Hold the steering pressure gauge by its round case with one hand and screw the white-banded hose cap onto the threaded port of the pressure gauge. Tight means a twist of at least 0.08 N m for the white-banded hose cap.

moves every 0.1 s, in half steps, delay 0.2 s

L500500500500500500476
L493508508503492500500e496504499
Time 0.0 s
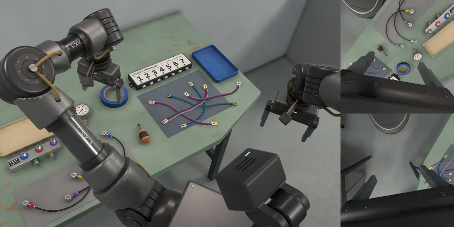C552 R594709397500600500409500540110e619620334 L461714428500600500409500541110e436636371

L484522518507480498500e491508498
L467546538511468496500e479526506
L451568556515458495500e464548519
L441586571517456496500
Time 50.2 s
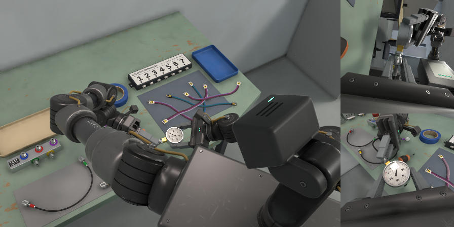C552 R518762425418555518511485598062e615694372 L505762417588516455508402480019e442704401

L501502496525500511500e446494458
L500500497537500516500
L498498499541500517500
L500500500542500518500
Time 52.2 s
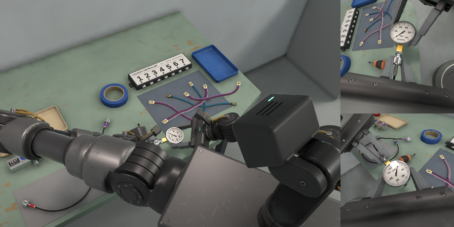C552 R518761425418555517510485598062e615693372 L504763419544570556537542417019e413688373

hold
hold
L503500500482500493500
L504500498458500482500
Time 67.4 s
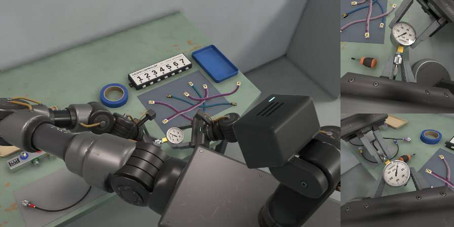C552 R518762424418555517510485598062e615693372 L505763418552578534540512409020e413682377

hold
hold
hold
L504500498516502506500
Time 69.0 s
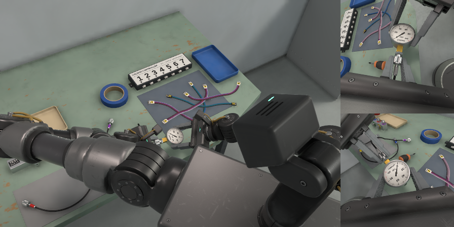C552 R518762424418555517510484598062e615693372 L504762419544571555535542416019e412689371

hold
L504500498487500497500
L507500498464498487500
L504500498443494480500
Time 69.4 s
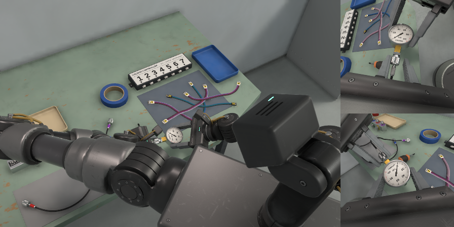C552 R518762425419555518511485598062e615693372 L505762419545572554536541416031e413689372

L500502497434494475500
L497500495440496477469
L495498496462498486500
L500498497484500494500
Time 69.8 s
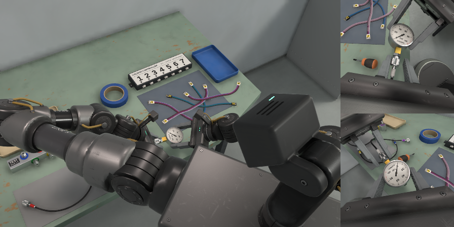C552 R518762425418555518512485598062e615693372 L506763418555580525542500409031e414682378

hold
hold
L503500497
hold
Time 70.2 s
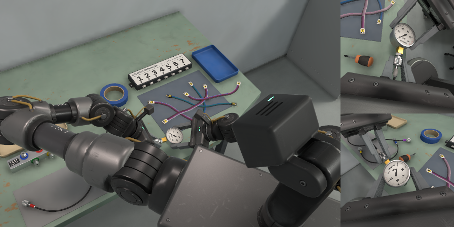C552 R518762424418555517511485598062e615693372 L505762418557580520542493409019e414682378

hold
L501500498516502506500
L501500498531504513500
L501500498538504517500
L501498498532504515500
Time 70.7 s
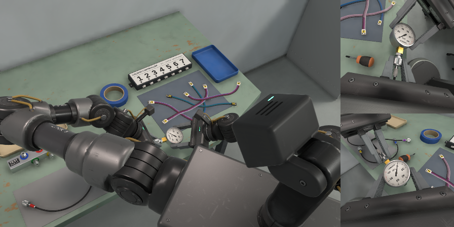C552 R518762425418555517510484598062e615693372 L505762419554580527541502409019e414682378

L501500498521502510500
L501500498
hold
hold
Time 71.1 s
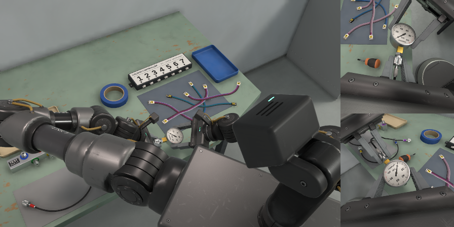C552 R518762424418555517510484598062e615693372 L505762419549579538540518410019e413683377

hold
hold
L504500498519504506500
L503498500534504513500
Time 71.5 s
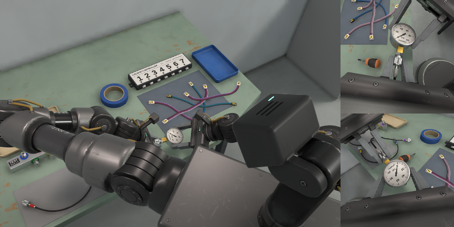C552 R518762425418555517510484598062e615693372 L505762419549579538540518410019e413683377

L503498497537504516500
L501498498531502513500
L503500497519502509500
hold
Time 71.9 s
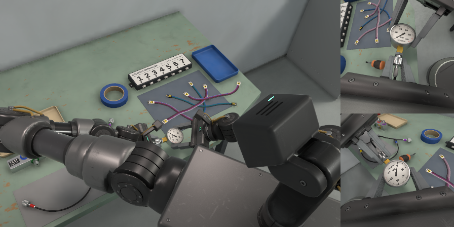C552 R518762424418555517509484598062e615693372 L505762419544574551536537414019e413687374

hold
L503500497
hold
hold
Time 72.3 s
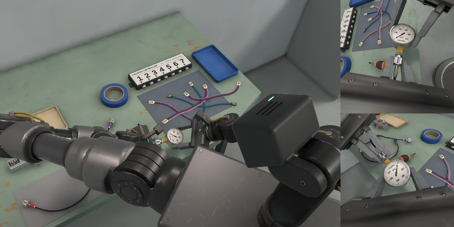C552 R518762424418555517509484598062e615693372 L505762419542572554535542416019e413690372

L503498497504500501512
hold
hold
hold
L503500497487500494500
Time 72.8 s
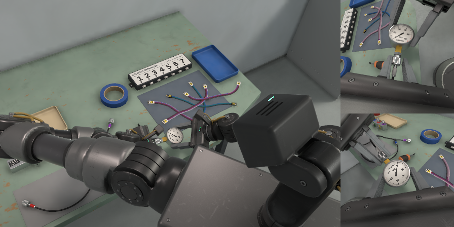C552 R518762425418555518511485598062e615693372 L505762419542572555534544417031e413691371

L504500495463498484500
L503500497444494475500
L500502497433494473500
L498502496439496476469
